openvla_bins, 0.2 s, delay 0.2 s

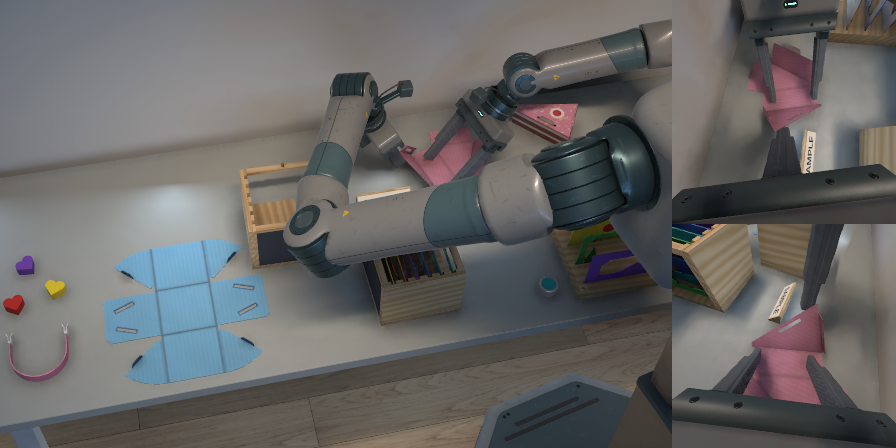R 216 -110 2153, -56 68 47, -42 -72 55, 83. L 121 -128 2104, 34 41 84, 47 70 -53, 0. Base. Camera 1658, 0 -61 -79

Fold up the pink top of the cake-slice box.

129 123 124 128 128 128 165 127 129 141 128 128 128 0 128 128 128
